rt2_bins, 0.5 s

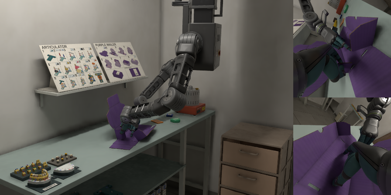R 430 50 14, 17 2 -98, -9 100 0, 68, tips 15 -10 123, 15 103 124, 6 44 74, -10 40 66. L 460 178 47, 50 -9 -86, -2 99 -11, 0, tips 17 -37 106, 19 -51 108, 7 -45 62, -10 -43 56. Base. Camera -300 1972 671, 31 -93 -20, -95 -32 0

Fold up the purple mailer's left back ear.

0 128 128 128 128 128 128 113 128 128 128 128 128 128 128 128 128 128 128 128 128 128 128 128 128 128 241 126 144 133 124 110 134 128 128 130 128 128 129 128 128 128
